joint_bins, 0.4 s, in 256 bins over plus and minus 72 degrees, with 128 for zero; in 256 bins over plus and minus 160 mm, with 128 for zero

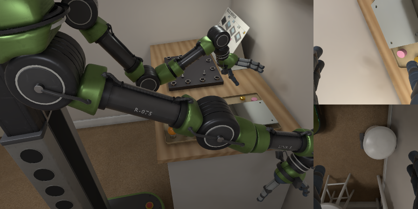R joints 2 52 19 -2 -112 -2, 645 -245 830, 0 0 -100, 100 0 0, 126, tips 0 -75 146, 12 74 147, -12 74 147. L joints 4 23 96 -5 -102 -42, 712 220 1004, 71 -31 -63, -42 52 -74, 126, tips 0 75 145, 12 -74 147, -12 -74 147. Torso joints 656. Base. Camera 262 -645 1594, 3 80 -61, 98 -13 -12

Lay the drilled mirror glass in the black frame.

128 122 141 128 121 128 255 128 128 128 128 128 128 128 128 128 128 128 128 128 127 128 255 128 128 128 128 128 128 128 128 128 99 128 128 128
